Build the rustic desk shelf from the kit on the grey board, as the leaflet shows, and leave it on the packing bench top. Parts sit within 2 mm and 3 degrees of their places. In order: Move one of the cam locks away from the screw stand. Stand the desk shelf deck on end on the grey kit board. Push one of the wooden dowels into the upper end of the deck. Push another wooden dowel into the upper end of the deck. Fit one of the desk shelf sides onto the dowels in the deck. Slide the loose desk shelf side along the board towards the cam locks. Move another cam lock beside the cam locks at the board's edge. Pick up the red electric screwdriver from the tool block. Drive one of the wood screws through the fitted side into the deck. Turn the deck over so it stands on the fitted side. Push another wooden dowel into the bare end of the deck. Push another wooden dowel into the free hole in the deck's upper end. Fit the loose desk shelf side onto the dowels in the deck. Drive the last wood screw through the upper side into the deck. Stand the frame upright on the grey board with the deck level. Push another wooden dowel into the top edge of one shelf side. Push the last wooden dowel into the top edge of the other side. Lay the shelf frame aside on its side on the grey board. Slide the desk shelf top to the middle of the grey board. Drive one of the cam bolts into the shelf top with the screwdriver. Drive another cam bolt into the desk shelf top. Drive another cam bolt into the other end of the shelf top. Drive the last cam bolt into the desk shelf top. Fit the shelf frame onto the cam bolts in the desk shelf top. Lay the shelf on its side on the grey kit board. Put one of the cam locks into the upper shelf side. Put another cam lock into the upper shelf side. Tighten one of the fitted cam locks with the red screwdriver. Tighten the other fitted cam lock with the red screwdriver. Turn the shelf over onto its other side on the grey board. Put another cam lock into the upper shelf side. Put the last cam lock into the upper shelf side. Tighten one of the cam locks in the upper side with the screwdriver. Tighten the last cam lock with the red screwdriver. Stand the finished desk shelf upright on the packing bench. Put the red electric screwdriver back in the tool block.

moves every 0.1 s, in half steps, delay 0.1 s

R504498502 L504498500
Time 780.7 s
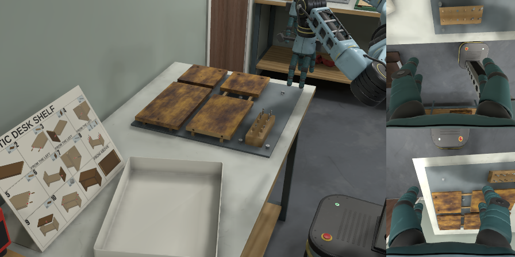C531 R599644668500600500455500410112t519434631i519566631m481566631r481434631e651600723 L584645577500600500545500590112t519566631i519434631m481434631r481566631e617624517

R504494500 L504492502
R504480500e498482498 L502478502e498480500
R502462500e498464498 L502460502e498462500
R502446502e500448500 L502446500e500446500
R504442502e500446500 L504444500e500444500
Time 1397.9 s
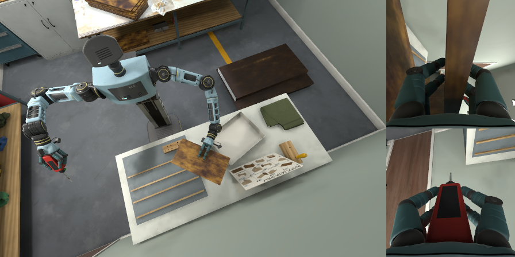C570 R310706277510567427599499513035t519473629i519524629m481525630r481476630e273694384 L506752288453502412499400499009t518510629i519486630m481483631r481508630e523713400

Ri501455470m501456473r501544472 B506543456
Ri501455470m501456473r501544472 B504531468
Ri501455470m501456473r501544472 B501515484
Ri501455470m501456473r501544472 B498507491
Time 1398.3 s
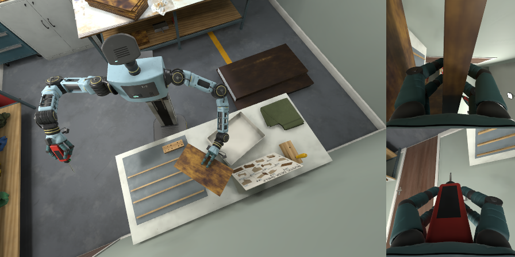C570 R315704288501567426600501502035t519473629i519524629m481525630r481476630e285695397 L511753277443501418500400499009t518511629i519486630m481483631r481508630e535713389

Ri501455470m501456473r501544472 B493510487
Ri501455470m501456473r501544472 B487521474
Ri501455470m501456473r501544472 B482532463
Ri501455470m501456473r501544472 B478542453
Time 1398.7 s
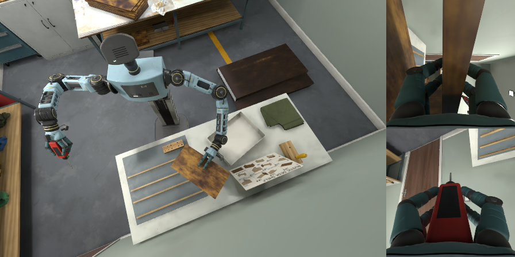C570 R308706297498567426600499497035t519473629i519524629m481525630r481476630e290695411 L505752275439502421499400499009t518510629i519486630m481483631r481508630e540713386

Ri501455470m501456473r501544472 B474550444
Ri501455470m501456473r501544472 B471556437
Ri501455470m501456473r501544472 B469559432
Ri501455470m501456473r501544472 B468562428
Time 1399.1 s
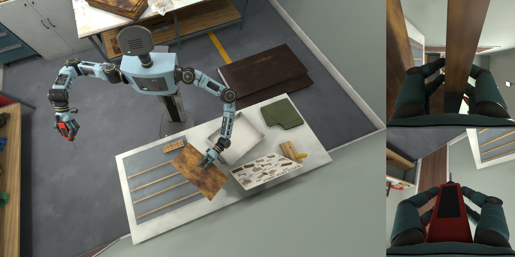C570 R314705327486567427598500481035t519473629i519524629m481525630r481476630e312695444 L504753275427501431499400499009t518510629i519486630m481483631r481508630e554713377

Ri501455470m501456473r501544472 B467563427
Ri501455470m501456473r501544472 B468563428
Ri501455470m501456473r501544472 B469561431
Ri501455470m501456473r501544472 B471557435
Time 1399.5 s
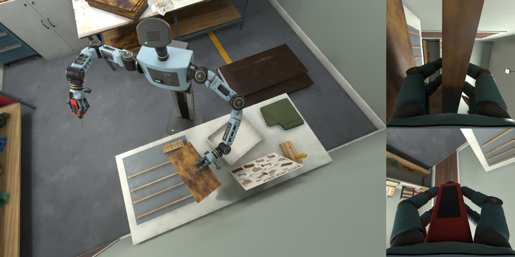C570 R322705364471567432592500461035t519473629i519524629m481525630r481476630e345694478 L497752274415501448499400499009t518510629i519486630m481483631r481508630e567713364

Ri501455470m501456473r501544472 B473551441
Ri501455470m501456473r501544472 B477543449
Ri501455470m501456473r501544472 B481535459
Ri501455470m501456473r501544472 B485526470
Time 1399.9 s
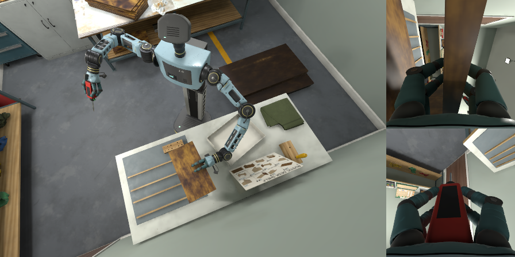C570 R335705390460567437585500447035t519473629i519524629m481525630r481476630e372694498 L493753273407501462499400499009t518511629i519486630m481483631r481508630e575713352

Ri501455470m501456473r501544472 B490516481
Ri501455470m501456473r501544472
Ri501455470m501456473r501544472
Ri501455470m501456473r501544472
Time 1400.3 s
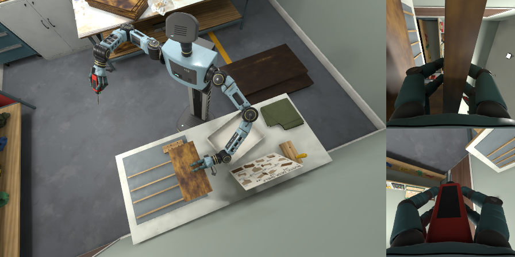C570 R339705398457567439582500443035t519473629i519524629m481525630r481476630e379694502 L491753273406501467499400499009t518510629i519486630m481483631r481508630e577713349

Ri501455470m501456473r501544472
Ri501455470m501456473r501544472
Ri501455470m501456473r501544472
Ri501455470m501456473r501544472
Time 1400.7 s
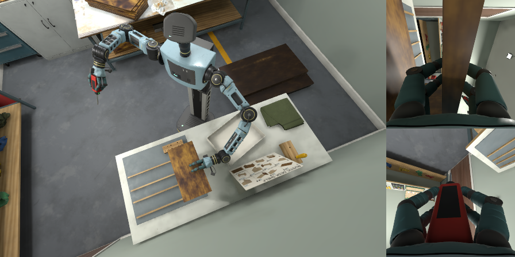C570 R338705398458567439582500443035t519473629i519524629m481525630r481476630e379695502 L490753273406501466499400499009t518510629i519486630m481483631r481508630e577713350

Ri501455470m501456473r501544472
Ri501455470m501456473r501544472
Ri501455470m501456473r501544472
Ri501455470m501456474r501544473
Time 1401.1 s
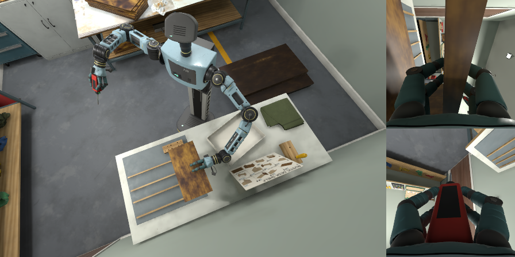C570 R338705398458567439582500443035t519473629i519524629m481525630r481476630e379694502 L491753273406501466499400499009t518510629i519486630m481483631r481508630e577713350

Ri501455470m501456474r501544473
Ri501455470m501456473r501544472 L502486507500500500500
Ri501455470m501456473r501544472
Ri501455470m501456473r501544472 L511486508
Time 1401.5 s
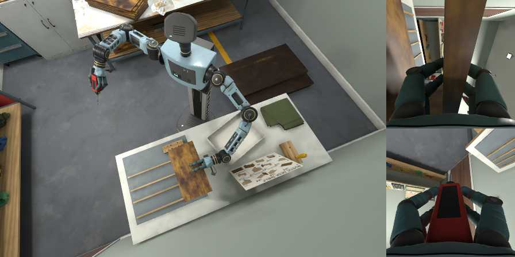C570 R338705398458567439582500443035t519473629i519524629m481525630r481476630e379695502 L491752273406502466498400499009t518510629i519486630m481483631r481508630e577712350

Ri501455470m501456474r501544473 L533490512499500504500
Ri501455470m501456474r501544473 L563490519
Ri501455470m501456473r501544472 L591492524500500508500
Ri501455470m501456473r501544472 L609490528500500508500
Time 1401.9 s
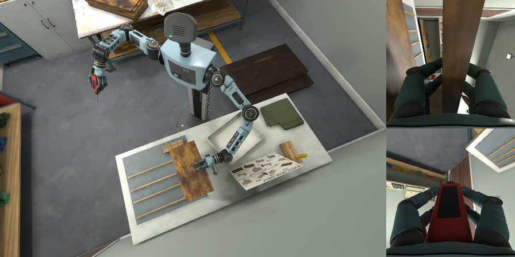C570 R338705398458567439582500443035t519473629i519524629m481525630r481476630e379695502 L497752275406502466499400498009t518510629i519486630m481483631r481508630e581710352

Ri501455470m501456473r501544472 L619492529502498510500
Ri501455470m501456474r501544473 L621492528
Ri501455470m501456474r501544473 L619492523502498507500
Ri501455470m501456473r501544472 L612492508502500507500
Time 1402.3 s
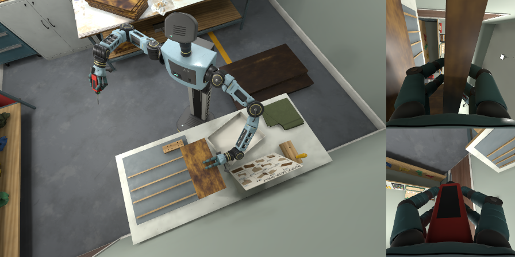C570 R339705398458567439582500443035t519473629i519524629m481525630r481476630e379694502 L517752279406499466503400497009t518511629i519486630m481483631r481508630e586705357

Ri501455470m501456473r501544472 L599492484502500507500
Ri501455470m501456473r501544472 L579492465
Ri501455470m501456474r501544473 L554492455
Ri501455470m501456474r501544473 L535490461
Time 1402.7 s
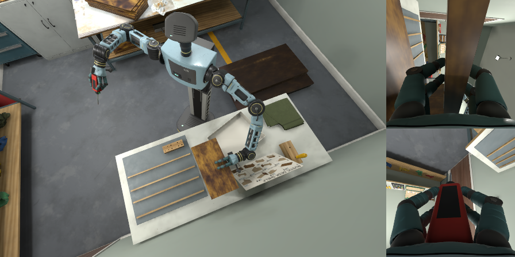C570 R339705398458567439582500443035t519473629i519524629m481525630r481476630e379694502 L533752275406497466505400495009t518511629i519486630m481483631r481508630e585708355

Ri501455470m501456473r501544472 L515490479
Ri501455470m501456473r501544472
Ri501455470m501456474r501544473
Ri501455470m501456474r501544473
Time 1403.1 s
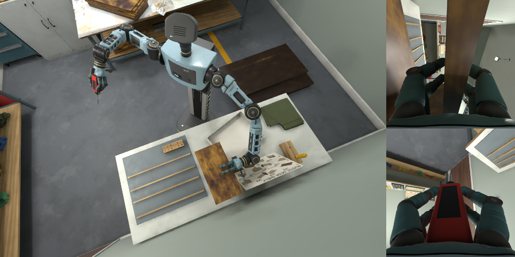C570 R338705398458567439582500443035t519473629i519524629m481525630r481476630e379695502 L536753270406497466505400495009t518511629i519486630m481483631r481508630e582711354

Ri501455470m501456473r501544472
Ri501455470m501456473r501544472
Ri501455470m501456474r501544473
Ri501455470m501456474r501544473
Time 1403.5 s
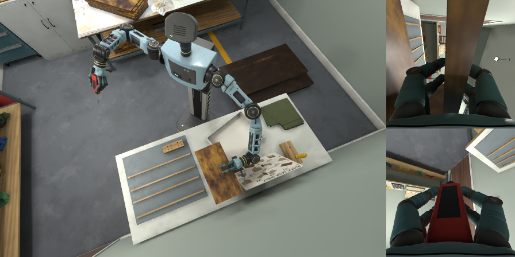C570 R339705398458567439582500443035t519473629i519524629m481525630r481476630e379694502 L537753271406497465505400495009t518511629i519486630m481483631r481508630e582711354

Ri501455470m501456474r501544473
Ri501455470m501456473r501544472
R500502508i501455470m501456473r501544472 L499492507
R499514507i501455470m501456474r501544473e496514496 L499504507e496518496
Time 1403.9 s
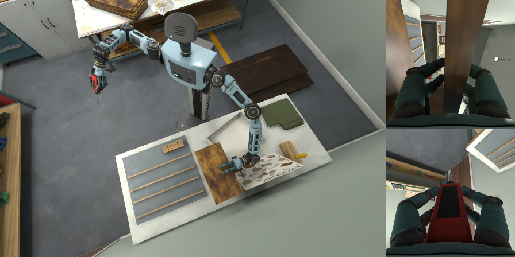C570 R339705398458567439582500443035t519473629i519524629m481525630r481476630e379694502 L537753271406497465505400495009t518511629i519486630m481483631r481508630e582711354

R499530507i501455470m501456474r501544473e497530497 L499522507e494536497
R499548507i501455470m501456474r501544473e499540499 L499542507e491552494
R499552507i501455470m501456473r501544472e500544500 L500546506e491556494
R500554508i501455470m501456473r501544472e499546499 L500544506e494556494
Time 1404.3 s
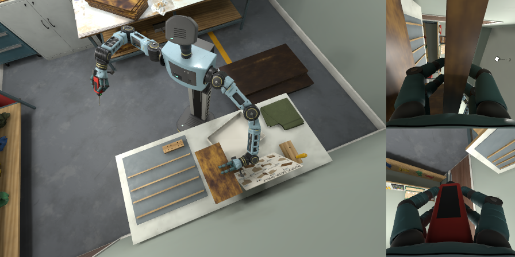C570 R339712398458567439582500443035t519473629i519524629m481525630r481476630e379700503 L537760271406497465505400495009t518511629i519486630m481483631r481508630e581717353

R499546510i501455470m501456474r501544473e497550497 L497538506e497552497
R499546510i501455470m501456474r501544473e497548497 L497536506e497552497
R497544509i501455470m502456474r501544473e496546496 L499534507e497550497
R499542507i501455470m502456474r501544472e496544496 L499532507e497548497
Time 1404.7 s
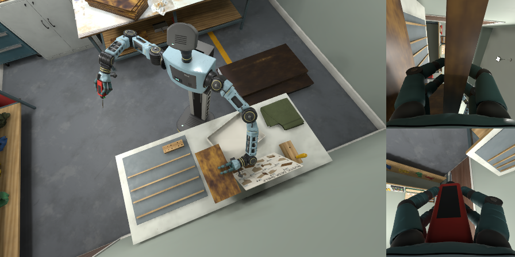C570 R339721398458567439582500443035t519473629i519524629m481525630r481476630e379708503 L537768271406497465505400495009t518511629i519486630m481483631r481508630e581726353

R499540507i501455470m502456474r501544472e496542496 L499532507e497546497
R499538507i501455470m502456474r501544473e496540496 L497530506e497544497
R499536507i501455470m502456474r501544473e496540496 L497528506e500542497
R499524507i501455470m502456474r501544473e493538493 L497516506e504534501
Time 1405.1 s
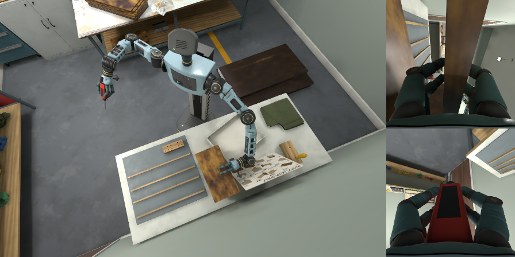C570 R338728398458567439582500443035t519473629i519524629m481525630r481476630e379716503 L537775271406497465505400495009t518511629i519486630m481483631r481508630e581733353

Ri501455470m502456474r501544472 L499502507e506520500
Ri501455470m502456474r501544472
R500498508i501455470m502456474r501544473
Ri501455470m502456474r501544473
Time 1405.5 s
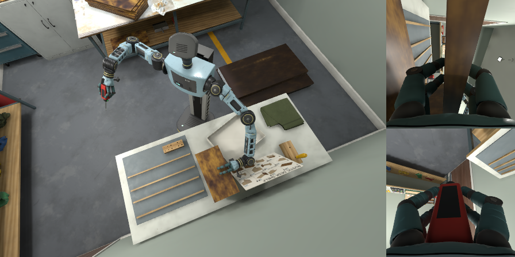C570 R338729398458567439582500443035t519473629i519524629m481525630r481476630e379719502 L537777271406497465505400495009t518511629i519486630m481483631r481508630e582735354

Ri501455470m502456474r501544472
Ri501455470m502456474r502544472
Ri501455470m502456474r502544473
Ri501455470m502456474r502544473
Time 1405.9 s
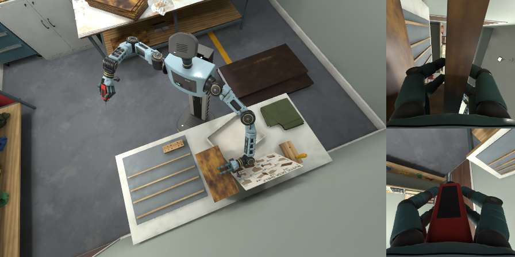C570 R338729398458567439582500443035t519473629i519524629m481525630r481476630e379719502 L537777271406497465505400495009t518511629i519486630m481483631r481508630e582735354

Ri501455470m502456474r502544472
Ri501455470m502456474r502544472
Ri501455470m502456474r502544473 L497498506499500504500
Ri501455470m502456474r502544473 L496506504497500506500
Ri501455470m502456474r502544472 L496514504
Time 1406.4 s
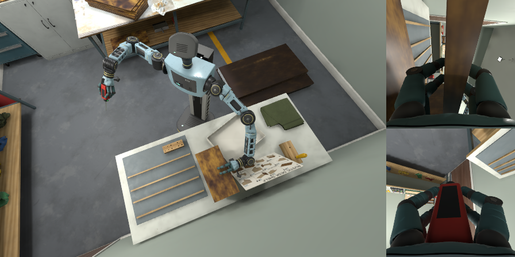C570 R338729398458567439582500443035t519473629i519524629m481525630r481476630e379719502 L537778271406497465506400495009t518511629i519486630m481483631r481508630e581736353

Ri501455470m502456474r502544472 L496516504497500506500
Ri501455470m502456474r502544472 L497514506
Ri501455470m502456474r502544473 L497510506
Ri501455470m502456474r502544473 L497506506
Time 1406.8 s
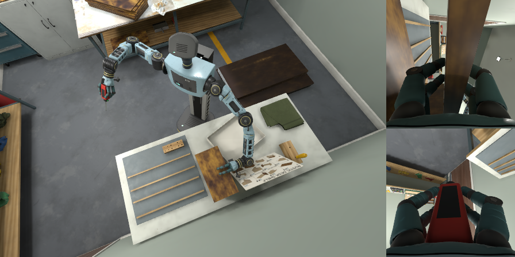C570 R338729398458567439582500443035t519473629i519524629m481525630r481476630e379719502 L536782271406495466507400495009t518511629i519486630m481483631r481508630e578740352

Ri501455470m502456474r502544472 L497504506
Ri501455470m502456474r502544472 L497502506
Ri501455470m502456474r502544472 L500500506
Ri501455470m502456474r502544473
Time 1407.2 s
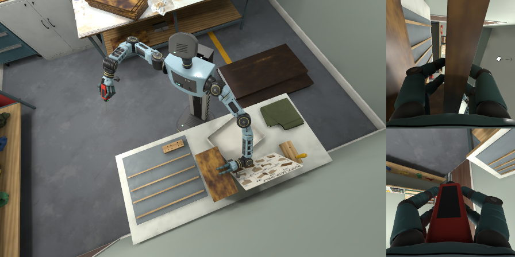C570 R338729398458567439582500443035t519473629i519524629m481525630r481476630e379719502 L536784270406495466507400496009t518511629i519486630m481483631r481508630e577742351

Ri501455470m502456474r502544473
Ri502455470m502456474r502544472
Ri502455470m502456474r502544472
Ri502455470m502456474r502544472
Ri502455470m502456474r502544473 L499488504500500500500
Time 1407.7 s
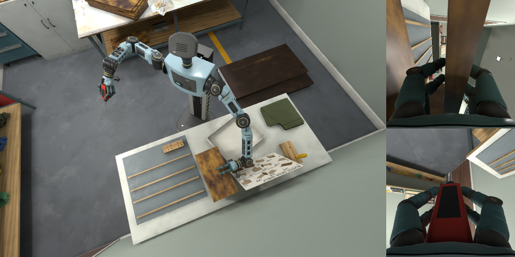C570 R338729398458567439582500443035t519473629i519524629m481525630r481476630e379719502 L536784270406494465508400496009t518511630i519486630m481484631r481508630e576742351

Ri502455470m502456474r502544473
Ri502455470m502456474r502544472
Ri502455470m502456474r502544472
Ri502455470m502456474r502544472 L497486506500500500500
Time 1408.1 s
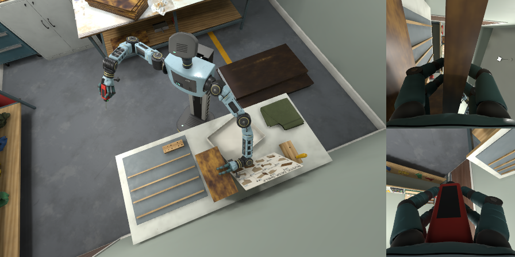C570 R338729398458567439582500443035t519473629i519524629m481525630r481476630e379719502 L536784270406496465506400495009t518511629i519486630m481483631r481508630e577741351

Ri502455470m502456474r502544473
Ri502455470m502456474r502544473
Ri502455470m502456474r502544472 L500488506
Ri502455470m502456474r502544472
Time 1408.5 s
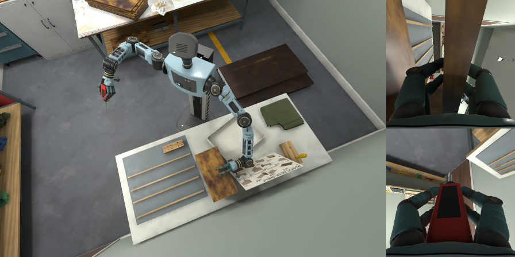C570 R338729398458567439582500443035t519473629i519524629m481525630r481476630e379719502 L536784270406497466505400495009t518511629i519486630m481483631r481508630e578740352

Ri502455470m502456474r502544472 L500500506497500503500t500481490i500531483m500533482r500472481
Ri502455470m502456474r502544473 L499506507t500498499i500503499m500503499r500497499
Ri502455470m502456474r502544473 L499508507496500504500t500502500i500498500m500498500r500502500
Ri502455470m502456474r502544472 L497506506494498500500t500504500i500497500m500496500r500504500
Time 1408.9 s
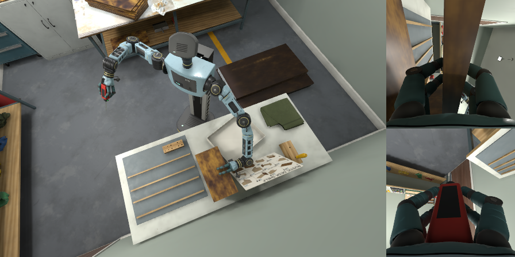C570 R338729398458567439582500443035t519473629i519524629m481525630r481476630e379719502 L536784271406495465507400496013t518512630i519483631m481481631r481510631e576742351

Ri502455470m502456474r502544472 L496506504496498496500t500509500i500492500m500492500r500513500
Ri502455470m502456474r502544472 L499504501496496493500t500516500i500486500m500488499r500520499
Ri502455470m502456474r502544472 L501502501494496492500t500512501i500491501m500493500r500516500
Ri502455470m502456474r502544472 L501500501496496493500m500497500r500508500
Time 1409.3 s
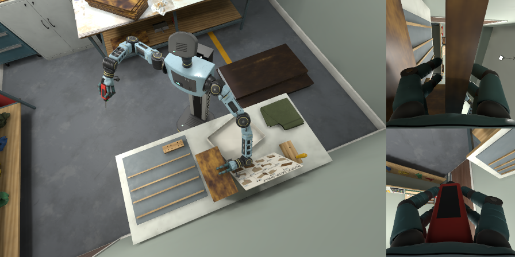C570 R338730398458567439582500443035t519473629i519524629m481525630r481476630e379719502 L536785271407496464504400499037t518526630i519473631m481472631r481527631e577741352

Ri502455470m502456474r502544472 L511500508496496496500i500499500r500501500
Ri502455470m502456474r502544472 L534500516497498497500
Ri502455470m502456474r502544472 L564502529
Ri502455470m502456474r502544472 L595502539
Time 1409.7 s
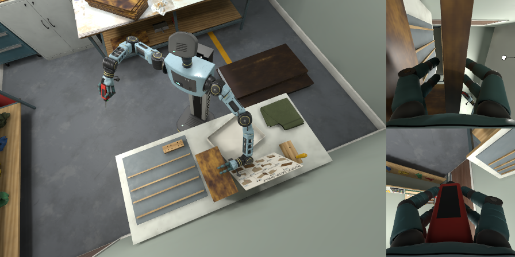C570 R338730398458567439582500443035t519473629i519524629m481525630r481476630e378719502 L540785273407498463502400501040t518528631i519472631m481471631r481528631e580740353

Ri502455470m502456474r502544472 L607494551
Ri502455470m502456474r502544472 L601476559
Ri502455470m502456474r502544472 L577452567501500501500
Ri502455470m502456474r502544472 L537426574501498501500
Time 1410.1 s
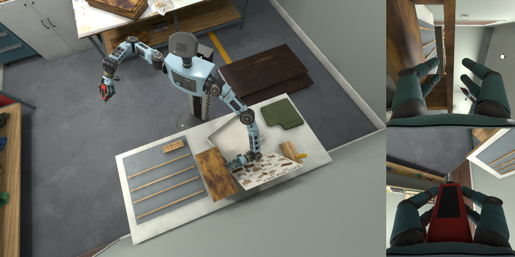C570 R338729398458567439582500443035t519473629i519524629m481525630r481476630e379719502 L557782281407498462502400501040t518528631i519472631m481471631r481528631e586735358

Ri502455470m502456474r502544472 L497412583504492504500
Ri502455470m502456474r502544472 L465412591509486506500
Ri502455470m502456474r502544472 L446418598513480507500
Ri502455470m502456474r502544472 L439426603516476507500
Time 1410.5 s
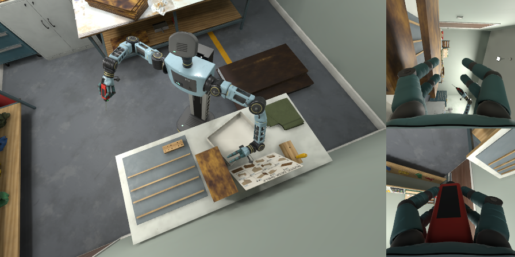C570 R338729398458567439582500443035t519473629i519524629m481525630r481476630e378719502 L554768295411497455504400497040t518528631i519472631m481471631r481528631e594710367

Ri502455470m502456474r502544472 L438430601514476508500
Ri502455470m502456474r502544472 L441436596514476508500e494398569
Ri502455470m502456474r502544472 L446444584511480508500
Ri502455470m502456474r502544472 L457454570510484507500
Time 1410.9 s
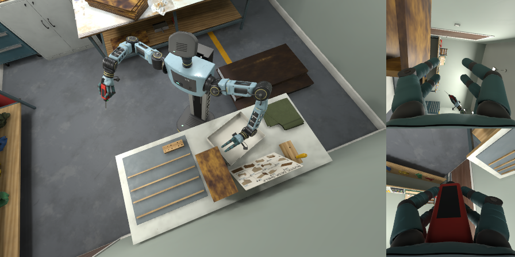C570 R338730398458567439582500443035t519473629i519524629m481525630r481476630e378719502 L545757311419498441509401490040t518528631i519472631m481471631r481528631e594691379

Ri502455470m502456474r502544472 L468468550507488507500
Ri502455470m502456474r502544472 L484482529504494504500
Ri502455470m502456474r502544472
Ri502455470m502456474r502544472
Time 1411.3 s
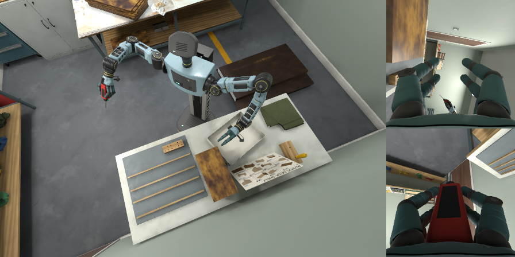C570 R338730399458567439582500443035t519473629i519524629m481525630r481476630e378719502 L540753317423499437512402487040t518528631i519472631m481471631r481528631e592685383

Ri502455470m502456474r502544472
Ri502455470m502456474r502544472
Ri502455470m502456474r502544472
Ri502455470m502456474r502544472
Ri502455470m502456474r502544472 L500498503
Ri502455470m502456474r502544472
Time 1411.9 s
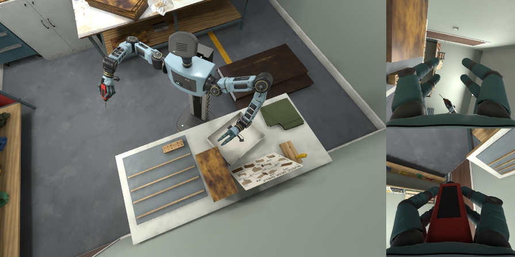C570 R338729398458567439582500443035t519473629i519524629m481525630r481476630e378719502 L540753317422498437512402487040t518528631i519472631m481471631r481528631e592685383

Ri502455470m502456474r502544472
Ri502455470m502456474r502544472
Ri502455470m502456474r502544472 L501500501
Ri502455470m502456474r502544472
Ri502455470m502456474r502544472
Ri502455470m502456474r502544472 B499502507
Ri502455470m502456474r502544472 B496504520
Ri502455470m502456474r502544472 B492508537
Ri502455470m502456474r502544472 B489511551
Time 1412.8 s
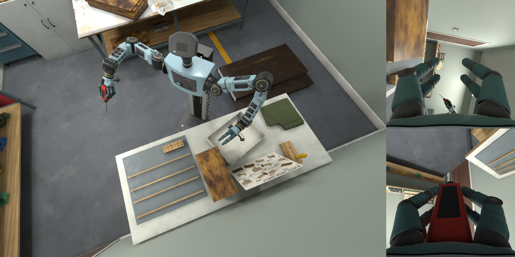C570 R340730393460567438584500446035t519473629i519524629m481525630r481476630e378719496 L545753319424499435512402488040t518528631i519472631m481471631r481528631e597685389

Ri502455470m502456474r502544472 B487513563
Ri502455470m502456474r502544472 B486514571
Ri502455470m502456474r502544472 B485515576
Ri502455470m502456474r502544472 B484516576
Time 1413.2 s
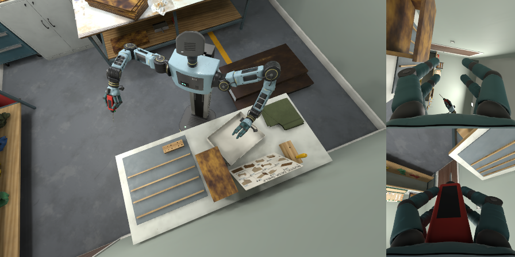C570 R360729369472567431592500462035t519473629i519524629m481525630r481476630e377719476 L575753333438498422515402490040t518528631i519472631m481471631r481528631e614685413

Ri502455470m502456474r502544472 B485515572
Ri502455470m502456474r502544472 B487513564
Ri502455470m502456474r502544472 B489511553
Ri502455470m502456474r502544472 B492509539
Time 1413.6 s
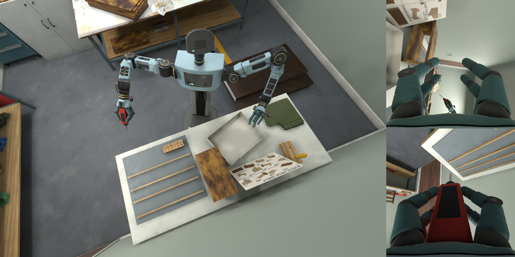C570 R386729348486567427598500481035t519473629i519524629m481525630r481476630e381719456 L604753354454498411517402493040t518528631i519472631m481471631r481528631e625685438

Ri502455470m502456474r502544472 B495505524
Ri502455470m502456474r502544472 B498502511
Ri502455470m502456474r502544472 B499503512
Ri502455470m502456474r502544472 B499508525
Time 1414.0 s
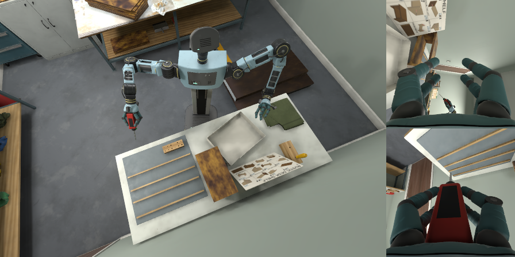C570 R394729342490567426599500487035t519473629i519524629m481525630r481476630e383719451 L611753362460498408517402494040t518528631i519472631m481471631r481528631e627685446

Ri502455470m502456474r502544472 B498513543
Ri502455470m502456474r502544472 B497517557
Ri502455470m502456474r502544472 B496519567
Ri502455470m502456474r502544472 B495521573
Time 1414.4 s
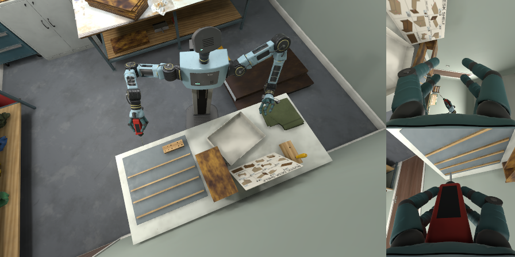C570 R414730328500567426600500500035t519473629i519524629m481525630r481476630e390719433 L627753377472498404517402496040t518528631i519472631m481471631r481528631e633685464

Ri502455470m502456474r502544472 B495522575
Ri502455470m502456474r502544472 B495522574
Ri502455470m502456474r502544472 B495520569
Ri502455470m502456474r502544472 B496517560
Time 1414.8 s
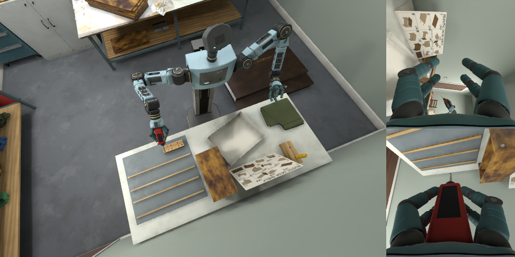C570 R452729314515567427598500521035t519473629i519524629m481525630r481476630e406719411 L649753405493498400518402500040t518528631i519472631m481471631r481528631e636685492

Ri502455470m502456474r502544472 B497514547
Ri502455470m502456474r502544472 B499509532
Ri502455470m502456474r502544472 B499505516
Ri502455470m502456474r502544472 B500503510
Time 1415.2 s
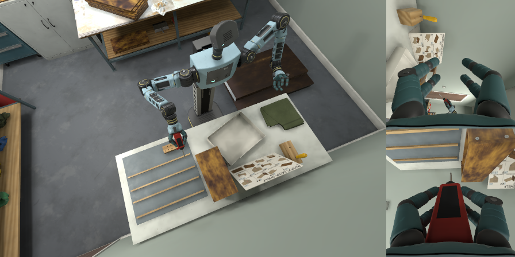C570 R475729309524567430595500533035t519473629i519524629m481525630r481476630e415719401 L660753424505498400518402503040t518528631i519472631m481471631r481528631e636685505

Ri502455470m502456474r502544472 B502505518
Ri502455470m502456474r502544472 B503510534
Ri502455470m502456474r502544472 B504515550
Ri502455470m502456474r502544472 B504519562
